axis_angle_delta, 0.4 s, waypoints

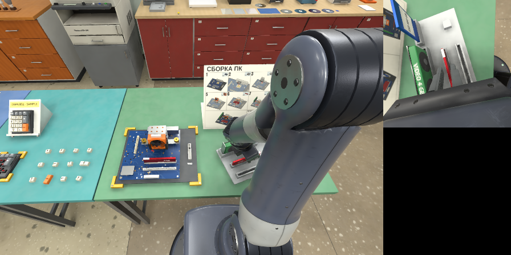R 360 -81 77, 16 -43 -89, -94 -35 0, 20. Base. Head 0 52. Camera 16 153 688, 62 0 -79, 0 -100 0

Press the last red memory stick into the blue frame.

position: 0.2 0.2 -3.3; rotation: -0.05 0.06 1.00 0.5
base: 0.0 0.0 0.0
